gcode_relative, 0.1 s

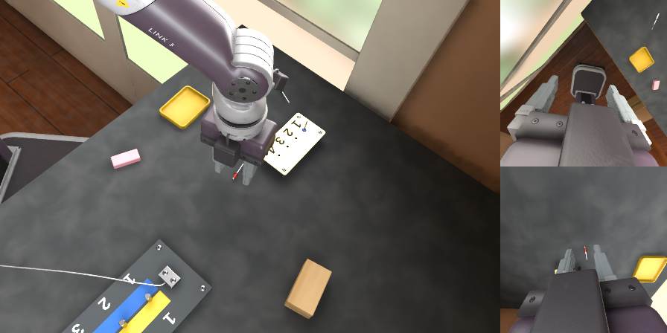R 595 -217 842, 0 -3 -100, -92 39 -2, 38. L 456 128 991, 0 0 -100, 0 -100 0, 94. Camera 588 -531 1405, 5 49 -87, 100 4 8

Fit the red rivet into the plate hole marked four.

T1 G91 G1 X-0.8 Y-1.2 Z-2.2 A0.3 B0.1 C-0.6 S39.1
